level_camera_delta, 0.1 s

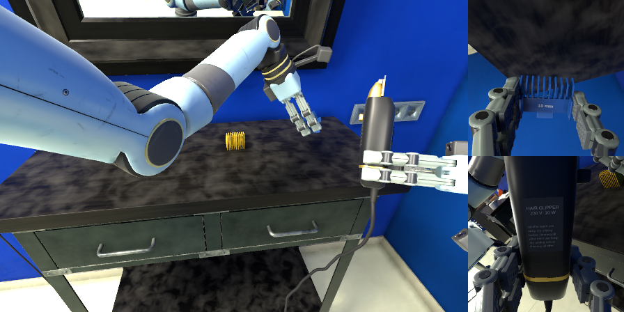R 218 222 318, -91 15 39, 41 55 73, 39. L 185 239 530, 60 80 5, 16 -18 97, 49. Camera 362, 0 54 84, 100 0 0

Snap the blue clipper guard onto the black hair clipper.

R500499500500500500491 L504475487518537484491
